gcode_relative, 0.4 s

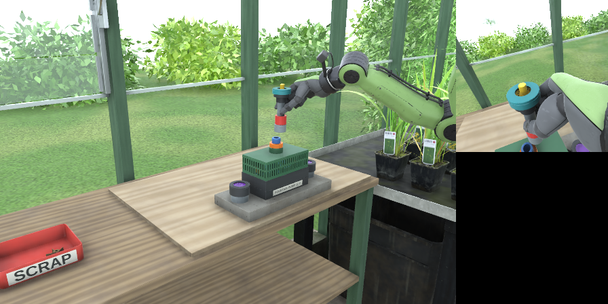R 526 -274 270, 63 33 -70, 53 -85 8, 14, tips 14 32 124, 23 61 125, 6 61 125, -10 43 56. Base. Camera 224 755 486, 40 -87 -31, -91 -41 -2

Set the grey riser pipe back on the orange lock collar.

G91 G1 X0.2 Y21.6 Z-0.2 A-0.3 B0.5 C2.4 S0.0
